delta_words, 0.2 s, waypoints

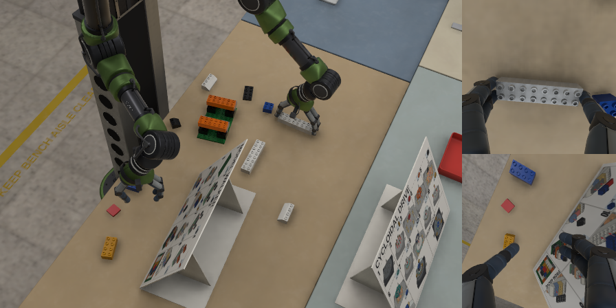R -223 1373 827, 0 100 0, 98 0 21, 63, tips 0 -40 145, 12 40 146, -12 40 146. L 253 1516 1215, 0 100 0, -88 0 47, 125, tips 0 72 145, 12 -70 146, -12 -70 146. Base. Camera 1536, 2 82 58, 100 -2 0

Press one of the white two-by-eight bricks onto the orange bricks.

R right 0 open 1t500500500m500500500 L up 13 near 1 tipaway 0 close 17t500460505i500531506m500530506 B500500500
